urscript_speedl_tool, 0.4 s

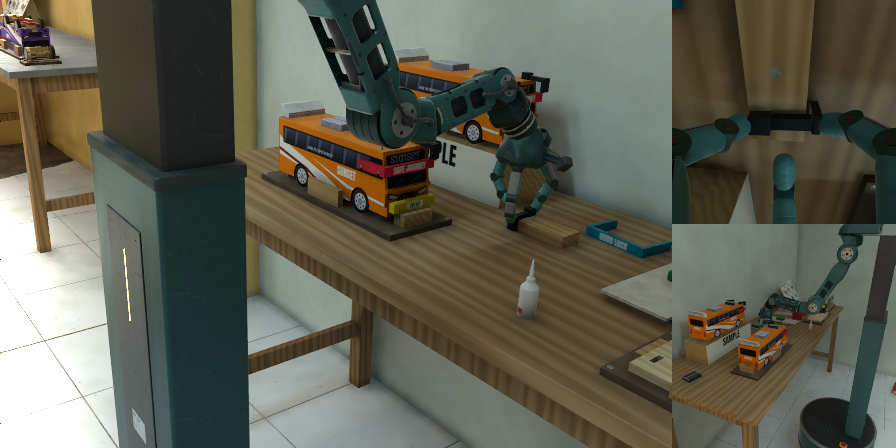R 351 439 1272, 2 99 14, -99 3 -11, 45, tips 0 -40 152, 36 21 152, -10 6 143. Base. Camera 481, 1 36 93, 100 -3 0

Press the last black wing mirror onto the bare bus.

speedl(in_tool([0.000, 0.002, -0.004, 0.00, 0.00, 0.00]), a=5)
rq_move(208)
set_thumb([0.000, 0.005, -0.002])
set_index([-0.005, -0.003, -0.003])
set_middle([-0.006, 0.002, 0.007])
set_base([0.000, 0.000, 0.000])
